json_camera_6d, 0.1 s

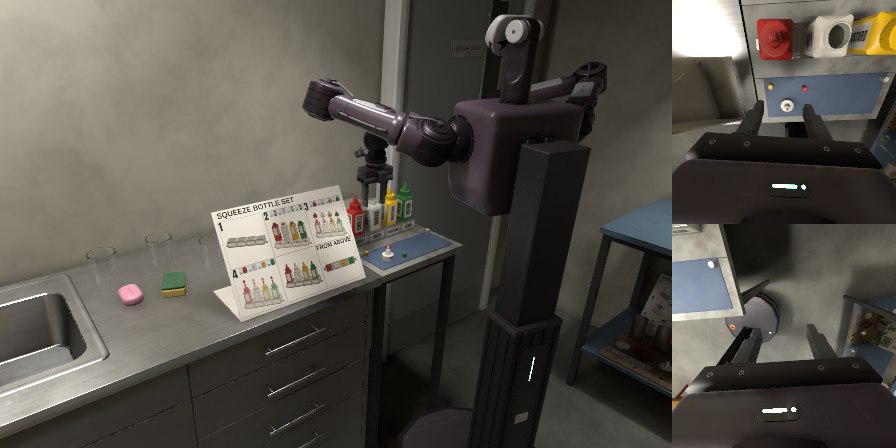R 543 -156 1766, -1 92 39, 79 -23 57, 64. L 125 -74 1612, -2 92 39, 87 -18 46, 56. Base. Camera 751, 1 -92 -39
{"right": {"position": [0.543, -0.156, 1.766], "rotation": [-0.610, -0.318, 0.726, 0.792, -0.230, 0.565], "gripper": 0.064}, "left": {"position": [0.125, -0.074, 1.612], "rotation": [-0.496, -0.348, 0.796, 0.868, -0.182, 0.461], "gripper": 0.056}, "base": [0.000, 0.000, 0.000]}

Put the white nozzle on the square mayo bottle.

{"right": {"position": [0.542, -0.157, 1.767], "rotation": [-0.610, -0.318, 0.726, 0.792, -0.230, 0.565], "gripper": 0.064}, "left": {"position": [0.148, -0.027, 1.606], "rotation": [-0.710, -0.283, 0.644, 0.704, -0.268, 0.658], "gripper": 0.056}, "base": [0.000, 0.000, 0.000]}
